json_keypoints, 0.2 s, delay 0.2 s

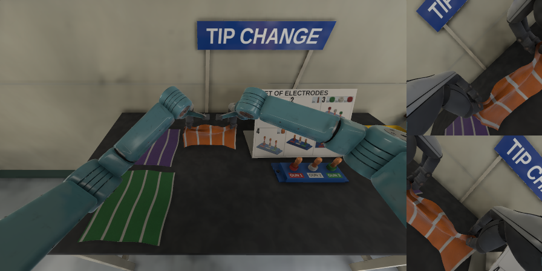R 634 -119 151, 14 0 -99, 99 -2 14, 0, tips 15 38 124, 21 51 125, 4 50 124. L 639 57 151, 14 0 -99, -99 2 -14, 0, tips 16 -37 124, 22 -49 125, 4 -51 124. Base. Head 0 43. Camera 155 0 537, 73 0 -68, 0 -100 0
{"right": {"points": [618.2, -119.0, 269.7, 624.5, -118.7, 149.4, 644.3, -119.1, 152.1], "thumb": [15.0, 38.2, 123.6], "index": [20.8, 51.0, 125.3], "middle": [4.0, 49.8, 123.7]}, "left": {"points": [622.2, 57.7, 270.2, 629.0, 57.4, 150.0, 648.8, 57.1, 152.7], "thumb": [15.9, -36.7, 124.1], "index": [21.8, -49.2, 125.1], "middle": [4.1, -50.6, 124.1]}, "base": [0.0, 0.0, 0.000], "head": [-0.001, 0.751]}

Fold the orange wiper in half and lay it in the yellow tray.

{"right": {"points": [557.4, -109.0, 301.5, 568.5, -109.6, 181.5, 588.6, -109.9, 185.2], "thumb": [16.0, 50.5, 119.8], "index": [19.9, 41.3, 121.4], "middle": [4.0, 48.1, 123.5]}, "left": {"points": [560.2, 67.5, 301.6, 572.2, 67.2, 181.8, 591.9, 67.0, 185.4], "thumb": [16.8, -48.9, 120.2], "index": [20.0, -38.6, 120.4], "middle": [4.3, -49.8, 123.2]}, "base": [0.0, -0.1, 0.000]}
